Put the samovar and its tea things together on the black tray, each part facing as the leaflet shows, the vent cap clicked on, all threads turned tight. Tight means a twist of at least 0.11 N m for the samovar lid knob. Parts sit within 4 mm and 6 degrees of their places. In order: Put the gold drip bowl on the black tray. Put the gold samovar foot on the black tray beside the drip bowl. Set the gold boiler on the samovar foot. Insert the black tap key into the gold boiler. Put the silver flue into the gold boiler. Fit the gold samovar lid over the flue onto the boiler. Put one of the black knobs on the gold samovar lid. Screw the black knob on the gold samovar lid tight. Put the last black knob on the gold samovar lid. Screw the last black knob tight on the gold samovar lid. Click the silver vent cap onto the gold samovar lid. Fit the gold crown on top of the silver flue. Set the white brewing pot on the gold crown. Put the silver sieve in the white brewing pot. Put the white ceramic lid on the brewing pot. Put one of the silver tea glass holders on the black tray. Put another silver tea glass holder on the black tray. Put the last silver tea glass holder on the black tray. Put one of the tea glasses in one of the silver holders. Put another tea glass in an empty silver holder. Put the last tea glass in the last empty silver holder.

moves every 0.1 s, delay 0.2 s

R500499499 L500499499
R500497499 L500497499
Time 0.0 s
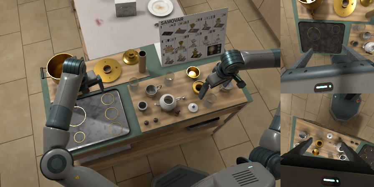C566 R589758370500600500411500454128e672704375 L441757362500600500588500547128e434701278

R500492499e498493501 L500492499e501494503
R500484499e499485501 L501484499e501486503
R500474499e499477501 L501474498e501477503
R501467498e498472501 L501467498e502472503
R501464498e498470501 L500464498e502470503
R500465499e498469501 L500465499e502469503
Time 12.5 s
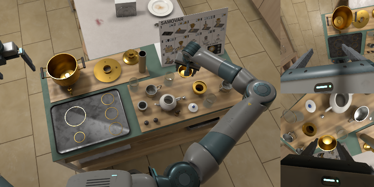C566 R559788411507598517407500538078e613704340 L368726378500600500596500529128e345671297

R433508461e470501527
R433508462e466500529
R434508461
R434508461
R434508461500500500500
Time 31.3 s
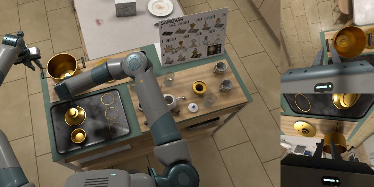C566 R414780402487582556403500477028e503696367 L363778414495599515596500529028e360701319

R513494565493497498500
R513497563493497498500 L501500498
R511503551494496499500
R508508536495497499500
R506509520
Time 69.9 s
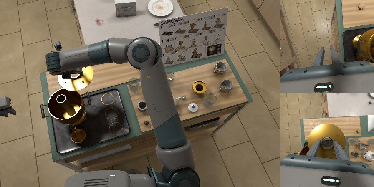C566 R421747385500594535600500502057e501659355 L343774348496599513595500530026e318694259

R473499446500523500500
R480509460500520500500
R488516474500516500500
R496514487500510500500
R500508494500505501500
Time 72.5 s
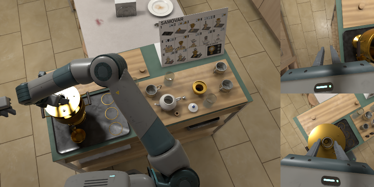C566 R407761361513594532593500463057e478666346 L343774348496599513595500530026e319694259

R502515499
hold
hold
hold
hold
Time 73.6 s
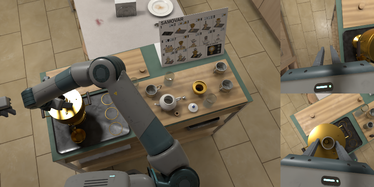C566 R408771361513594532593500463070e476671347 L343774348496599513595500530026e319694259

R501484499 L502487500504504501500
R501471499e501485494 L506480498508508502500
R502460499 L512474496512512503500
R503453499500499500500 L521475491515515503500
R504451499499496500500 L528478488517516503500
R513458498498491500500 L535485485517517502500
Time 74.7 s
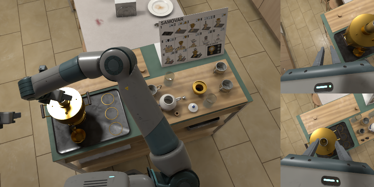C566 R416750361507595530598500480070e495656350 L359763341501589545600500498026e314698237

R565525490494480500500 L552499495517518497500e499511486
R565527491494480499500 L552499500517517496500e499509493
R565528491495480499500 L553499504517517495500e500508501
R565528491495481499500 L553499508517518494500
R565529490495481499500e561518513 L554499510517518493500
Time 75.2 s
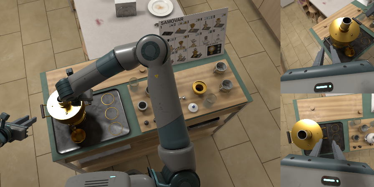C566 R441758358498597523600500509043e522659360 L379763339517576563597500474026e314703232

R565529490495481498500e562519511 L554498513517518492500
R565529491495481498500e562520507 L555498515516518492500
R565529491495481498500e563523504 L555498517515518491500
R565530491495481498500e563525501 L550499516514516491500
R565531491495481497500e562526498 L542499514511513492500e503526524
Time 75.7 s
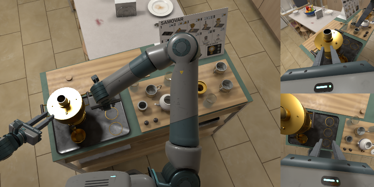C566 R467770354494599516593500536043e547667364 L400763344540557572587500451026e314708239

R563533491495481497500e560530496 L530499509508509494500
R561536490495480497500e563543495 L517499505505505497500
R558540491495479496500e559550494
R556545491496478496500e556557491
R549551493496478496500e547560491
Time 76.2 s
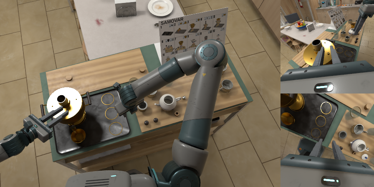C566 R492784351494600508580500560043e573681363 L413763349555544571579500439026e315715245

R541556494496478496500e535561492
R530555495497481496500e518548497
R519549496498484496500e504540501
R509535498499489497500e499528503 L500499499
R503519498e497518502
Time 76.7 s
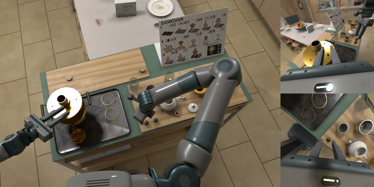C566 R509805349498600501559501580043e586702360 L414763349555544571579500439026e315715245

R501508499e500509501
hold
hold
hold
hold
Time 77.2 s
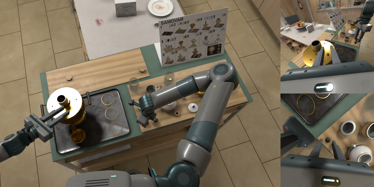C566 R511812349500600500553500585043e586707361 L414763349555544571579500439026e315715245

hold
R500499500
R499500500
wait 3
R501499499
hold
R501500499 L501500499
R501508500 L501507500
R502516501 L501514500e501515501
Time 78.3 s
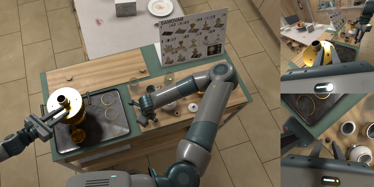C566 R510812349500600500553500585043e585707361 L414763349555544571579500439026e315715245

R502523501 L501518501e501520500
R501524500 L500517500e502520499
R501517499
R501509499 L501505499
R501503499500500501500
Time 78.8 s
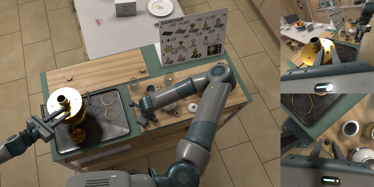C566 R511820349501600500553500585043e584712361 L414769349555544571579500439026e315721245

R501500499500500501475 L501501499500500500474
hold
R500499500
hold
R500498499
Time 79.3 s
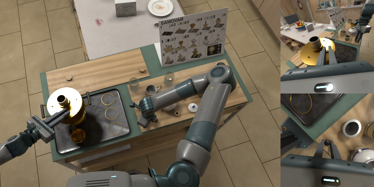C566 R511821349500600500553500585024e585713361 L414769349556543571579500438012e315722245

R500489499500499500493
R499477499500497500504
R491461500500492500500e494471503
R482448501500487500500
R469443501500484499500
R459444502500483499500
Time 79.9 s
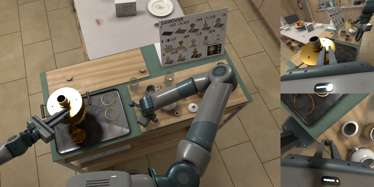C566 R510815349499600500551500586024e585709361 L414769349556543571579500438012e315722245

R451448502500482499500
R446452503500482500500e450465515
R444455503499483500500e445466512
R442458503499483500500e444469510
R440460503500484500500e444473508
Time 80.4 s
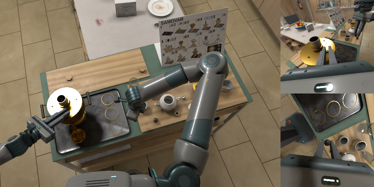C566 R492792351500600500527500596024e566691367 L414769349556543571579500438012e316722245

R438461503500484501500e443476505
R438462503500484501500
R439462503500484501500
R439462503500484501500
R439462503500484501500
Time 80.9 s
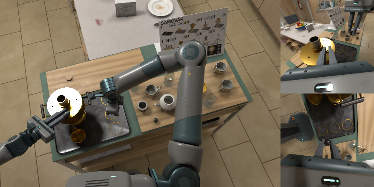C566 R467776352501600499504500600024e544681369 L414769349556543571579500438012e316722245

R438462503500484501500
R439463503500484500500
R438463503501484501500
R439463503501484501500e444487487
R438463503501483501500
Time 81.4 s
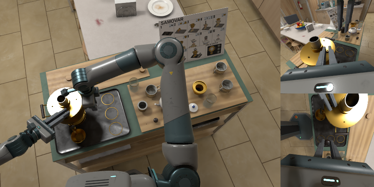C566 R442761354501600499482501598024e522676367 L414769349556543571579500438012e316722245

R438464504500483501500
R436468504500481501500
R436473504500480501500
R437484503501478501500
R441497503501477501500
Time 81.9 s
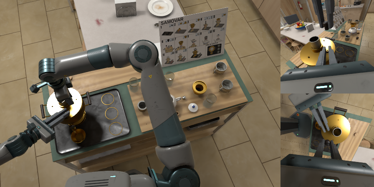C566 R419748356500600499462501592024e504673362 L414769349556543571579500438012e316722245

R451518502501477501500
R463535502501478501500
R478543501501481501500
R490540501501486501500
R498527500
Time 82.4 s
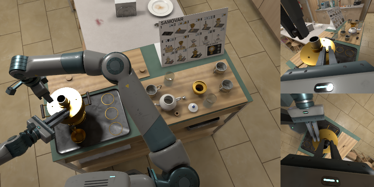C566 R395751357501600499433501574024e480682354 L414769349556543571579500438012e316722245

hold
hold
hold
hold
hold
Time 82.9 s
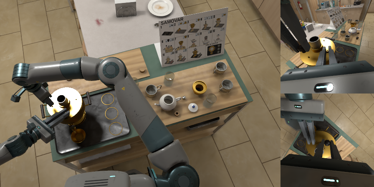C566 R394760357500600500426500567024e479686354 L414769349556543571579500438012e316722245

hold
hold
R502499500
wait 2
R502503499
R501508498
R501511498
R501512499
R501512499
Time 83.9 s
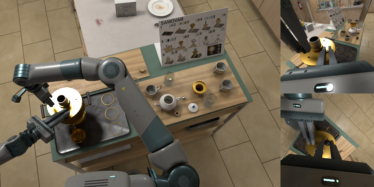C566 R394762357500600500426500567024e479688355 L414769349556543571579500438012e316722245

R501512500
R501512499
R501511499
R501508499
hold
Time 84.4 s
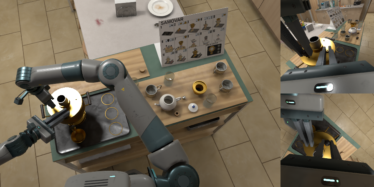C566 R394767357500600500426500568024e479690355 L414769349556543571579500438012e316722245

hold
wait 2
R502501499
R502503499500503500500
R502503500500521500500
R502501500500543500500
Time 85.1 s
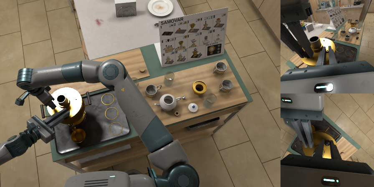C566 R394768357500600500426500568024e479691355 L414769349556543571579500438012e316722245

R502501500500560500500e496491496
R502501500500568499500
R501501500500570499500
R501501500500571499500
R501500501501571500500
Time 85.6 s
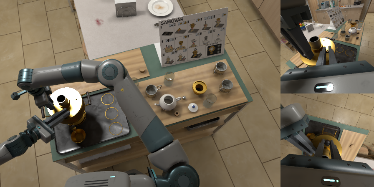C566 R394769357500600499482501598024e478688354 L414769349556543571579500438012e316722245

R501500501501571500500
R501500502501571500500
R502501502501572499500
R502500501500572499500
R502500501501572499500
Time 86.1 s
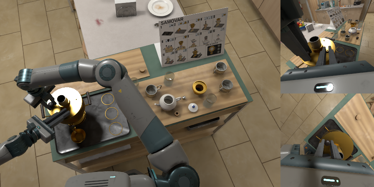C566 R393769356500600499564501577024e477685353 L414769349556543571579500438012e316722245

R502500501501571499500 L501501499499500500500
R502501501501571499500
R503501501500571499500
R503501501500571499500e491486489
R503501501500571499500
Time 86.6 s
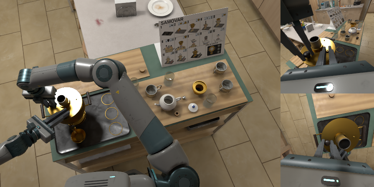C566 R393769356499600499599501489024e476680351 L414769349556543571579500438012e316722245

R504501501500568498500
R504500500500550498500
R504500500
R504500500500511499500
hold
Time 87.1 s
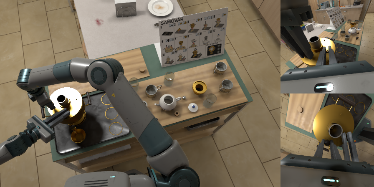C566 R393769357499600500546500411024e474673346 L414769349556543571578500438011e316722245

hold
hold
R504500500500500499510
hold
hold
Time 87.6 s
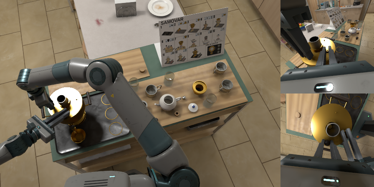C566 R393769357499600500541500409027e474673346 L414769349556543571578500438011e316722245

hold
R501500499500488500500
R501500499500467500500
R501499499500446501500
R501499499499434501500
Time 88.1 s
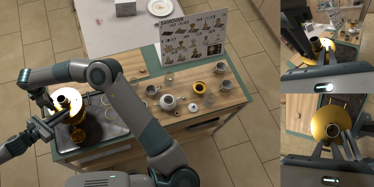C566 R394769357500600500547500412034e474674347 L414769349556543571578500438011e316722245

R502499499500430500500
R501499499500428500500
R501499499500428500500
R501499499500428501500
R501499500500428501500
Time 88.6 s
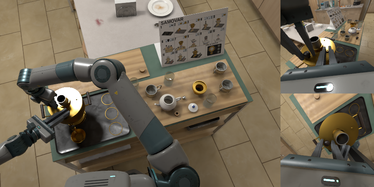C566 R394769357500600499596500473034e476679350 L414769349556543571578500438011e316722245

R502499500500428501500
R501500499500428500500
R501499499500428500500
R501500500500428500500
R501499500500427501500
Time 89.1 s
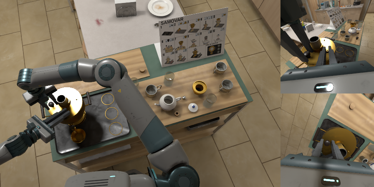C566 R394769357500600500568500574034e477686353 L414769349556543571578500438011e316722245

R501499499500427501500
R502499499500428501500e500511503
R501499499500428500500
R502500499500428500500
R501499499500427500500
